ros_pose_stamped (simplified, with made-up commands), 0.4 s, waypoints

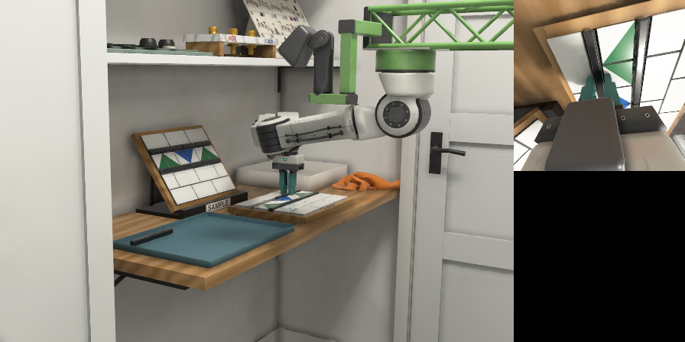R 843 -285 38, 0 0 -100, -100 -7 0, 20. Base. Camera -282 1457 438, 58 -80 -16, -81 -58 1
pose: {position: {x: 0.8433, y: -0.2852, z: 0.0384}, orientation: {x: -0.732, y: 0.681, z: 0.001, w: 0.001}}
gripper: {position: 0.0199}
base: {forward: 0.0000, left: 0.0000, turn_left: 0.000}

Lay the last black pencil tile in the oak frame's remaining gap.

pose: {position: {x: 0.8436, y: -0.2808, z: 0.0514}, orientation: {x: -0.732, y: 0.681, z: 0.001, w: 0.001}}
